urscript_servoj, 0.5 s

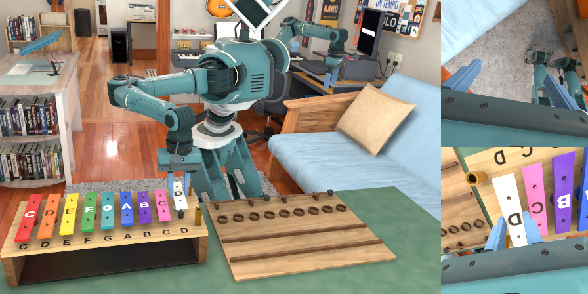R joints 97 127 -95 112 -94 91 -149, 167 -588 166, 1 -1 -100, -72 -69 0, 29. L joints 29 112 -16 128 114 -90 29, 282 387 294, 0 0 -100, 0 -100 0, 110. Torso joints 394. Base. Camera 691 -1311 704, -44 80 -41, 86 51 6
servoj([1.6934, 2.2178, -1.6648, 1.9547, -1.6472, 1.5910, -2.5950]) # right
rq_move(187) # right
servoj([0.5121, 1.9564, -0.2776, 2.2368, 1.9955, -1.5638, 0.5130]) # left
rq_move(0) # left
set_torso([0.394])
set_base([0.000, 0.000, 0.0000])

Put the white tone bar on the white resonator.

servoj([1.7006, 2.2186, -1.6848, 1.9507, -1.6504, 1.5796, -2.6209]) # right
rq_move(206) # right
servoj([0.5112, 1.9576, -0.2708, 2.2340, 2.0001, -1.5690, 0.5123]) # left
set_torso([0.392])
